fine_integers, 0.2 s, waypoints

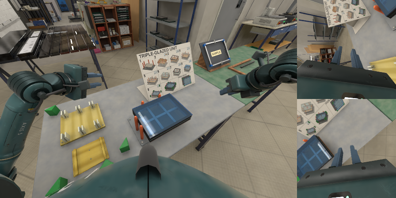R 448 -329 251, 53 1 -85, 0 -100 -1, 24. L 487 212 287, 81 -35 -46, -41 23 -88, 28. Base. Head 0 45. Camera 111 0 548, 71 0 -71, 0 -100 0
44775,-32921,25124,-30069,-19,-8660,2434,48702,21178,28714,-12019,19343,-11337,2800,0,0,0,-16,7844

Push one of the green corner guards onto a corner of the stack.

44781,-32898,25093,-30070,-18,-8657,2434,50377,24945,29842,-13865,18195,-10804,6800,0,0,0,-14,7835
